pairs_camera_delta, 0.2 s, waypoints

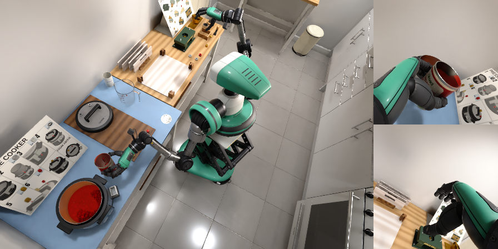R 92 -613 1187, -55 16 82, -70 -62 -35, 77, tips 15 1 124, 21 92 126, 4 93 125, -13 93 121, -27 93 108. L -389 188 948, -96 23 15, -11 -80 59, 69, tips 16 -8 124, 20 -95 127, 4 -91 125, -12 -91 121, -28 -105 101. Base. Camera 1986, 13 -45 -88

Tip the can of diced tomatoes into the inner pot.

R: position x=+0 y=+0 z=+0 grip=-1 thumb thumb_x=+0 thumb_y=+0 thumb_z=+0 index index_x=+0 index_y=+0 index_z=+0 ring ring_x=+0 ring_y=-1 ring_z=+0 little little_x=+0 little_y=+1 little_z=+0 | L: position x=-37 y=-4 z=+59 rotation rx=+3.4 ry=+2.1 rz=+9.1 grip=-15 thumb thumb_x=+0 thumb_y=-23 thumb_z=-3 index index_x=+0 index_y=+5 index_z=+1 middle middle_x=+0 middle_y=+9 middle_z=+0 ring ring_x=+0 ring_y=+0 ring_z=+0 little little_x=+0 little_y=+0 little_z=+0 | base forward=+0 left=+0 turn_left=+0.0
